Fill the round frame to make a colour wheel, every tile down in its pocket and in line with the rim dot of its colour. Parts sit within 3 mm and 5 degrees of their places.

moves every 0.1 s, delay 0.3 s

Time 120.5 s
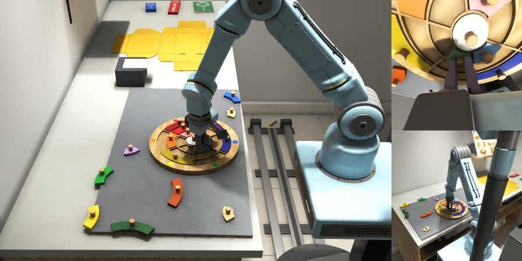C536 R505704514501600501554499584017e540580499

R499500498
R499493498
R499480499
R496474492500495500500
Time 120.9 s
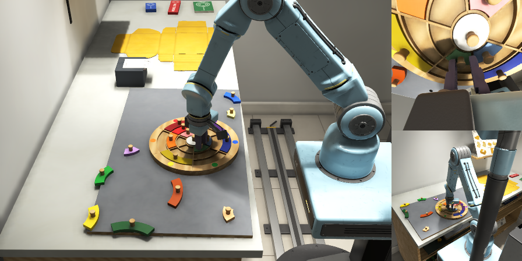C536 R505704514501600501554499584021e540580499

R489477479500487500500
R481486465500479500500
R476493455500473500500
R473498450500469500500
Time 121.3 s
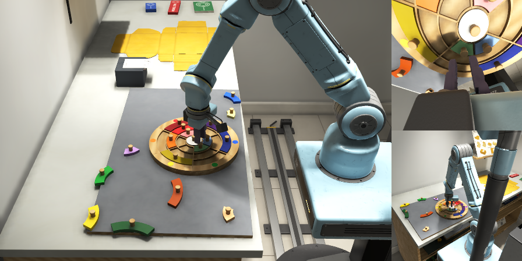C536 R502695509501600501547499588021e545575495

R472500449500469500500
R472500447499468500500
R473500448499468500500
R472500448500468501500
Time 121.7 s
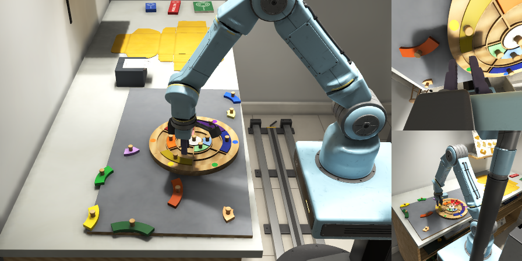C536 R490693489501600501504499600021e542578487

R473500449500470501500
R473500449499470500500
R472500449499469500500
R473502450500470500500
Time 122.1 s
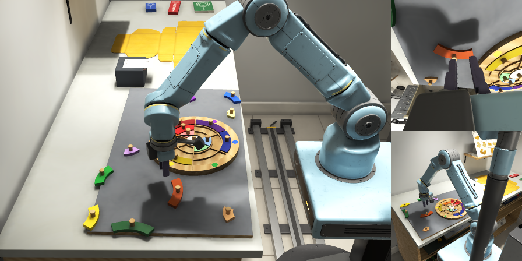C536 R478693466500600501457499590021e535585479

R477506455500473501500
R481511465499478501500
R489516481499488500500
R495514492500495500500
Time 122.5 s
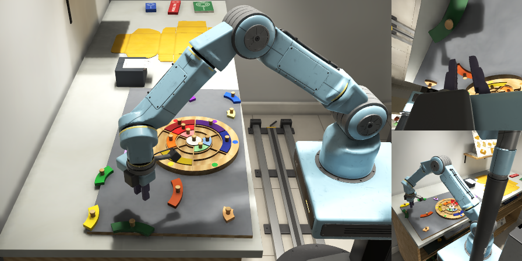C536 R467694444500600500421500562021e527596471

R498507497
hold
hold
hold
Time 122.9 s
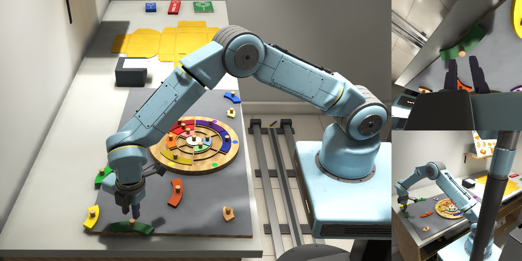C536 R463699438500600500414500552021e524602468

hold
R500500501
hold
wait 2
R500509501
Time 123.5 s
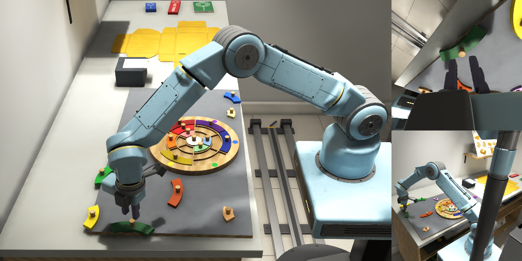C536 R463699439500600500415500552021e524602468

R501518502
R500520502
R499514501500500500479
R499508501
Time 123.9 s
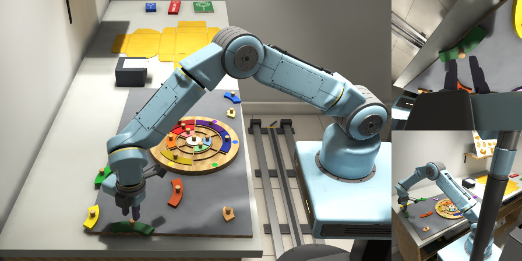C536 R463703439500600500415500552021e523604468

R498502501
hold
hold
hold
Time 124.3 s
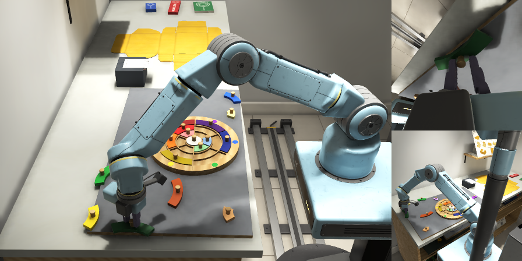C536 R463707440500600500415500552021e521606468

hold
hold
hold
R501487501
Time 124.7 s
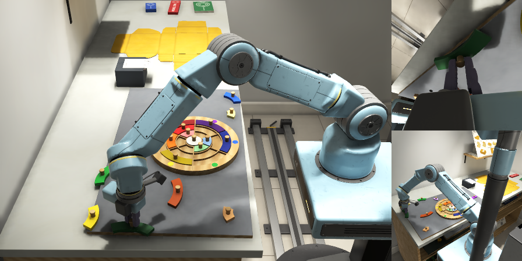C536 R463707440500600500415500552013e521606468

R503473503500503500500
R511463513500516500500
R519463525500529500500
R527474535499540500500
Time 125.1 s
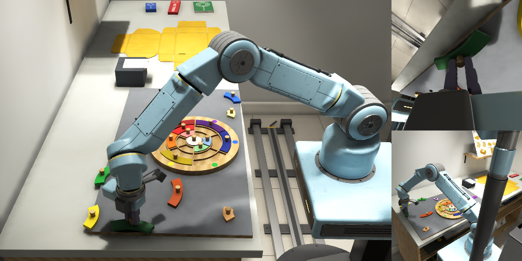C536 R463701440500600500416500554013e523602469

R532488541499548499500
R533497543500550499500
R533500543500550499500
R534500543500551499500
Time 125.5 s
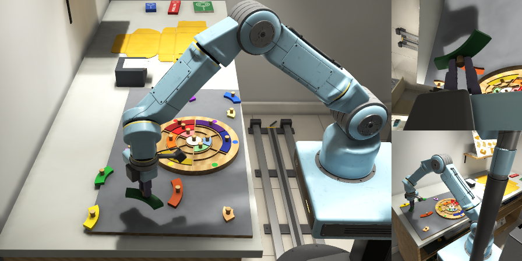C536 R474690454500600499459501591013e535586474

R534500544500551499500
R533501543500550499500
R533501544500551499500
R533500544499550499500
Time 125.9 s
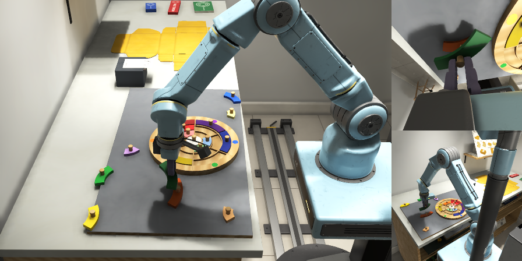C536 R489690473500600499533501594013e544577476

R532501542499549499500
R530507539500546499500
R525514533500539499500
R516520521500524499500
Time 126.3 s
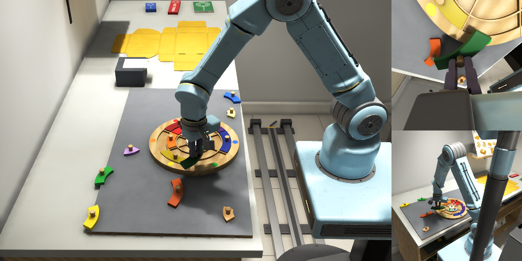C536 R504690492500600499590501544013e550572481

R506521509500509499500
R501513501
hold
hold
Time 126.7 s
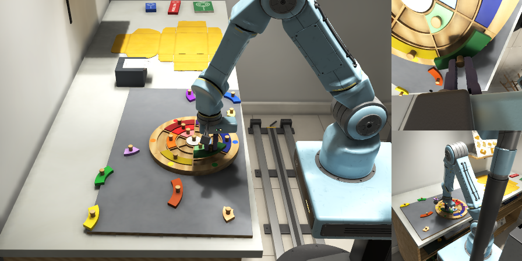C536 R511698502500600499600500506013e546574484

R500500500
R500501500
R500504500
R499508500
R499509500
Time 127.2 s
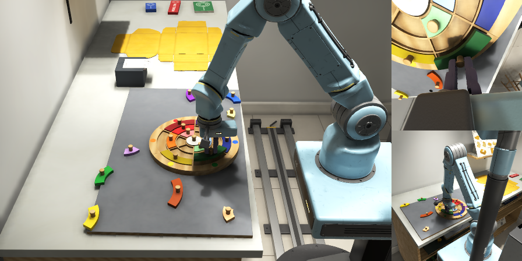C536 R511699502500600499600500507013e545575484

R499508499
R500507499
R500506500
hold
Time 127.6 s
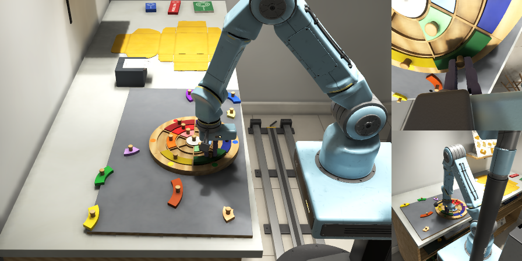C536 R511702502501600499600500507013e543577485

hold
R500501500501500500510
R500500500501500500508
R500500500
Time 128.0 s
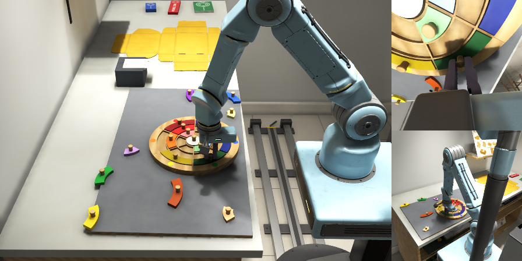C536 R511704502500600499600500507013e542578486

hold
hold
R499500500
R497498500
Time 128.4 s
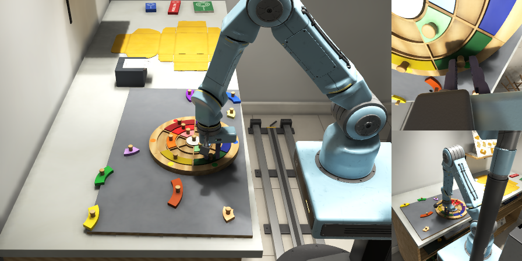C536 R511704502500600500600500507021e541578485

R498487500
R500476497500499500500
R504476485500490500500
R507483471500480500500
R510491459500471500500
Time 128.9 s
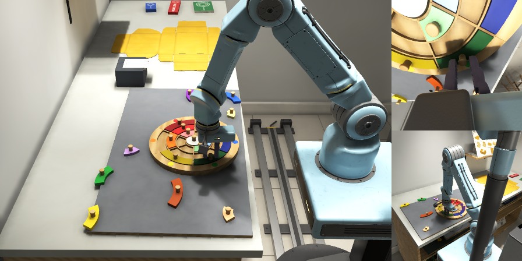C536 R510700502500600500600500507021e545575483

R511495450500465501500
R512499448500464501500
R512500447500463500500
R512500447500463500500
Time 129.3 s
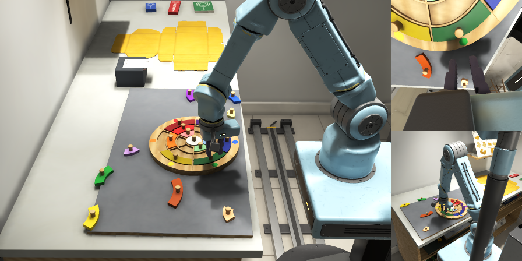C536 R514693487500600500592500540021e553570476

R512501447500463500500
R512505452500466500500
R510509458500471500500
R506513472500481500500
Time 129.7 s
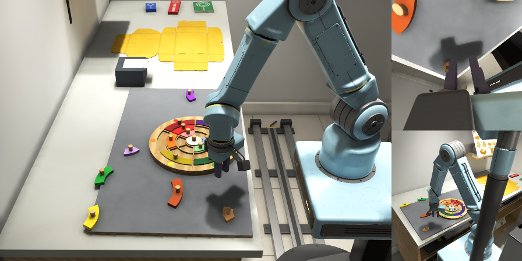C536 R519693464500600500556500583021e557570468

R503515485500490500500
R501510495500496500500
hold
hold
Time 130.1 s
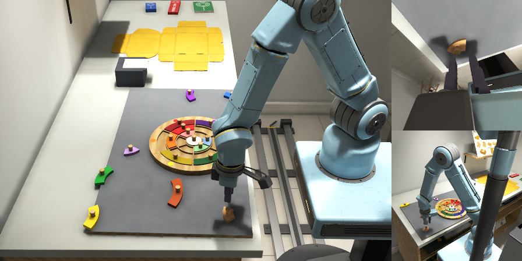C536 R522698449500600500521500598021e555573460

hold
R499509500
R500517500
R500518501
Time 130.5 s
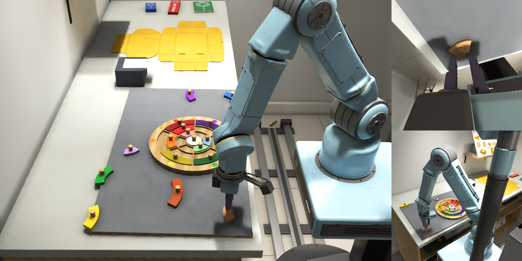C536 R522699448500600500519500598021e554574460

R500513502500500500479
R500507501
R500503501
hold
